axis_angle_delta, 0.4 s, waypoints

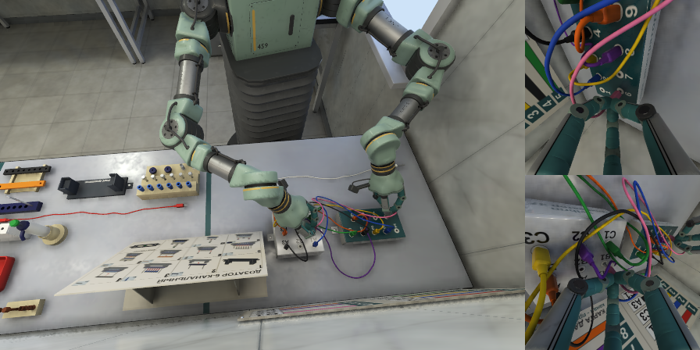R 675 -67 115, 34 52 -78, 43 66 62, 0, tips 0 -5 145, 8 5 145, -8 5 145. L 689 193 85, 60 19 -78, -74 -25 -63, 0, tips 0 3 146, 6 -4 147, -7 -4 147. Base. Camera 802 -242 777, -44 12 -89, 28 96 0

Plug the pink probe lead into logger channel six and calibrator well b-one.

right position: -0.1 -0.1 -0.9; rotation: -0.68 0.72 0.12 0.9; thumb: 0.0 0.2 -0.1; index: -0.3 -0.2 -0.1; middle: 0.2 -0.2 -0.1
left position: -0.1 0.0 -1.1; rotation: -0.21 0.98 0.05 1.2; gripper: 3.1; thumb: 0.0 -2.1 -1.4; index: -3.0 1.7 -2.5; middle: 2.9 1.7 -2.5
base: 0.0 0.0 0.0
